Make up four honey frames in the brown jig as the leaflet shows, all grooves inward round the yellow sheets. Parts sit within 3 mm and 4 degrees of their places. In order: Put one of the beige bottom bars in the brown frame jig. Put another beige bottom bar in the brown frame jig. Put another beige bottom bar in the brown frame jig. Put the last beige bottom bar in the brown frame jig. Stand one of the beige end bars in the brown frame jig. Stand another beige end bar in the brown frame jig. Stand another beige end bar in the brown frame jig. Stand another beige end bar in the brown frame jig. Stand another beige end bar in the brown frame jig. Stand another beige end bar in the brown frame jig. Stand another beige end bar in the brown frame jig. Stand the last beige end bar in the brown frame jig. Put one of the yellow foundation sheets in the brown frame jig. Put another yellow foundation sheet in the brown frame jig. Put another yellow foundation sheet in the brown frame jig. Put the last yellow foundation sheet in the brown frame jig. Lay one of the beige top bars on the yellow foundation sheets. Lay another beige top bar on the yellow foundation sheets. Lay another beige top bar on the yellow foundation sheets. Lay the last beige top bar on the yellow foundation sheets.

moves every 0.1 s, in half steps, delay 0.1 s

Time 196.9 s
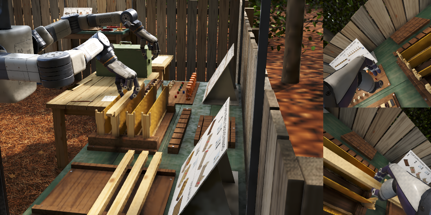C517 R464605623500600499598500481022t515529624i524566626m507566625r490542556l478542551e424563546 L486591739500600501402500519021t515471625i524435625m507435625r490460565l479461560e385553771

R465504612t503520494r500501500
R465506612498498501500e528472606
R466506609498498501500e520464608 Le497490499
R468504601497500499500
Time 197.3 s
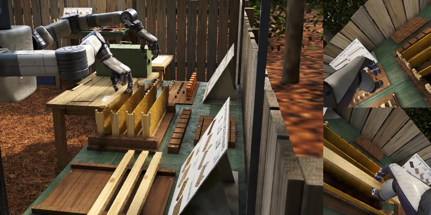C517 R457606643500600498598500481022t516529624i524566626m507566625r490543556l478542551e430559568 L486591739500600501402500519021t515471625i524435625m507435625r490460565l479461560e385552771

R472504590498500501500
R479504571498500501500
R486502546
R491502525
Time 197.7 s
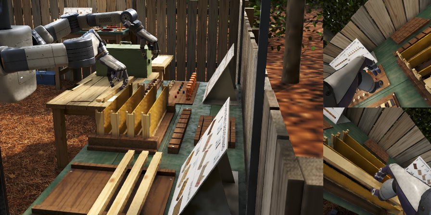C517 R452607660499600496598500481022t516529624i524566626m507566625r490543556l478542551e430558584 L486591739500600500402500519021t515471625i524435625m507435625r490460565l479461560e385552771

R496500509
hold
R500500500
hold
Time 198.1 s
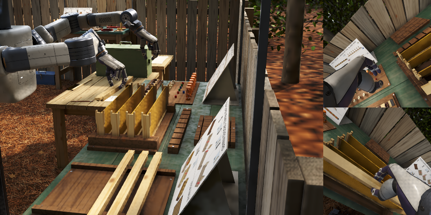C517 R451608662499600496598500481022t516529624i524566626m507566625r490543556l478542551e430558585 L486591739500600501402500519021t515471625i524435625m507435625r490460565l479461560e385552771

Rm499490496l501499501
hold
hold
Rl501499501
hold
Rl501499501
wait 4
R497504495501498497500
R495512491504496495500
